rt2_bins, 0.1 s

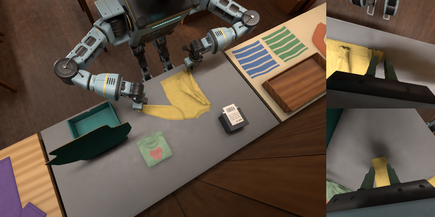R 432 -309 46, 0 1 -100, -80 60 1, 34. L 342 104 25, -1 -1 -100, -1 100 -1, 21. Base. Camera 783 -379 956, -28 18 -94, 49 87 2

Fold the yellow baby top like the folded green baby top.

0 128 128 128 128 128 128 177 128 128 127 128 128 128 207 128 128 128
